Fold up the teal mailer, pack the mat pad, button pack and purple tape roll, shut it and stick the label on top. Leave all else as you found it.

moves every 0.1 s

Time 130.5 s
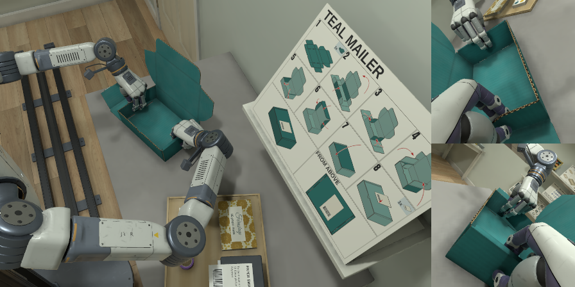C556 R472762431479594526432467566004t516538621i522557623m506557622r489546560l478541551e482709329 L428763469496600493418501557000t512459623i523449625m505446625r490457556l478458551e335714469

R500526500489500496500
R500526500490501497500
hold
hold
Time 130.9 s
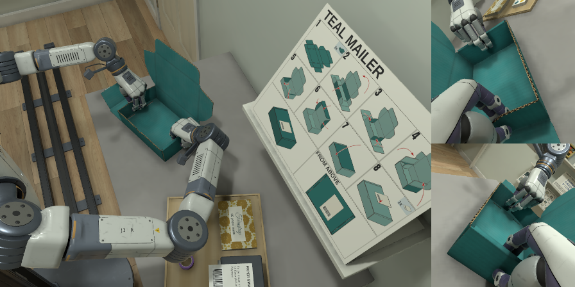C556 R472762431486597520430476568004t516539621i522557623m506558622r490546559l478542551e483706330 L428763469496600493418501557000t512459623i523449625m505446625r490457556l478458551e335714469

hold
Lt508465480
hold
R500521500t502516493i499494497m499494497 Lt505477490i498510495m500511495
R500509501495500503500t500503499i500499499m500499499r500500501 L501503502t501496499i500502499m500502499
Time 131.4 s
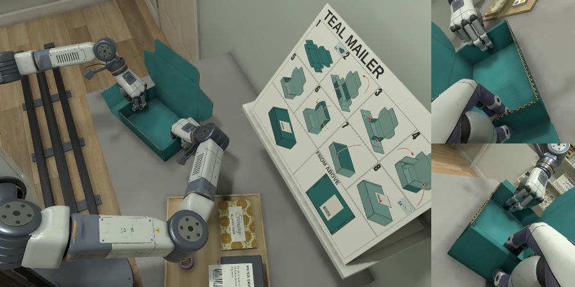C556 R472762431486597520430477568004t516539621i523558623m506558622r490546559l478542551e483706330 L428763469496600493418501557000t513459623i523449625m505446625r490457556l478458551e335714469

R500501501t500498500i500502500m500502500r500500501 L501502502t500502500i500498500m500498500
R500500501t500496500i500503500m500503500r500500501 L501501501t500503500i500496500m500496500
Ri500503500m500503500r500500501 L501499501t500500499i500499500m500499500
R500501500499500501500r500500499 L500498500t500501500i500498500m500498500
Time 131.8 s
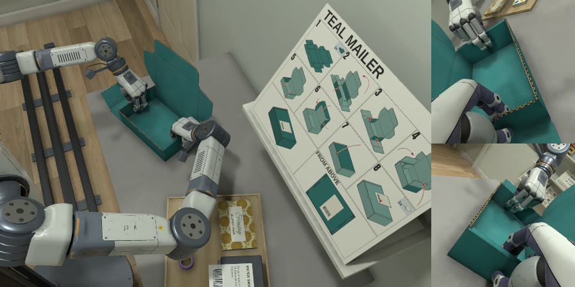C556 R472762431485597516431478569011t516535621i523561623m506561623r490546559l478542551e484706330 L429764470495600493418500557003t513462624i523445625m504442625r490457556l478458551e334714469

R500499501499500500500t500492502i500507501m500507501r500498502l500499502 L500497500t501510500i500490500m500491500r500502502l500501502
R499492501497500498500t500489503i501508502m500508502r500498503l500499503 L500495500t501512501i500488501m501490500r500501504l501502503
R499485501495500496500t499485503i501512502m500512502r500496506l501497504 L501490500t502509500m501493500r500502507l501503504
R499479501494500494500t499489502i501509501m500509502r500498503l501499505e510478507 L500483500t501512500i501487500m501489500l501501505
